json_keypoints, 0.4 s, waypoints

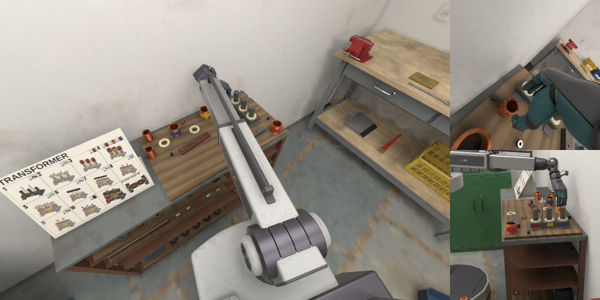R 847 -97 120, 0 0 -100, 44 -90 0, 59, tips 15 11 122, 21 84 123, 4 85 123, -12 85 119, -28 86 105. Base. Camera 22 148 837, 54 -18 -82, -32 -95 0
{"arm": {"points": [846.6, -96.8, 239.8, 829.3, -61.4, 119.7, 863.9, -132.7, 119.9], "thumb": [15.0, 10.5, 122.2], "index": [21.4, 84.4, 123.0], "middle": [4.2, 85.1, 122.7], "ring": [-12.3, 85.2, 119.3], "little": [-27.5, 86.0, 105.2]}, "base": [0.0, 0.0, 0.000]}

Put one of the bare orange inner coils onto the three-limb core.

{"arm": {"points": [851.0, -95.0, 198.6, 836.9, -66.4, 78.6, 865.0, -124.2, 78.7], "thumb": [15.9, 24.5, 120.3], "index": [20.7, 75.3, 122.5], "middle": [4.3, 79.8, 122.2], "ring": [-12.4, 83.5, 119.3], "little": [-27.5, 84.4, 105.8]}, "base": [0.2, 0.2, 0.000]}
